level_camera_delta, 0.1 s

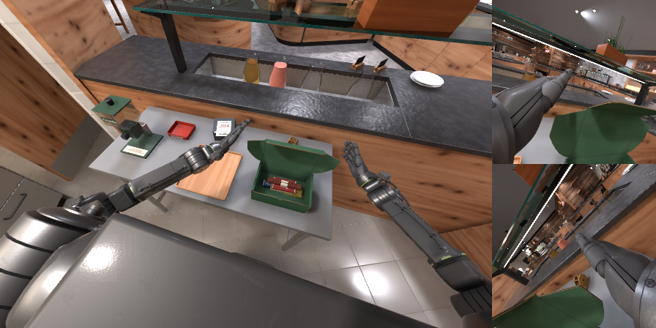R 347 496 383, -84 3 55, 55 8 83, 25, tips 47 87 62, 23 121 81, 4 129 85, -15 122 82, -33 103 71. L 15 457 404, 94 35 5, -9 36 -93, 23, tips 46 -87 62, 22 -118 85, 4 -129 86, -15 -122 82, -34 -103 72. Base. Head 17 56. Camera 1502, 0 83 56, 100 0 0

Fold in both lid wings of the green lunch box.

R495502506500500500501t501500500i500500500r500500500l500500500 L506512531480497485499t500500500i500501500m501500500r500500500l501501501 B500500500
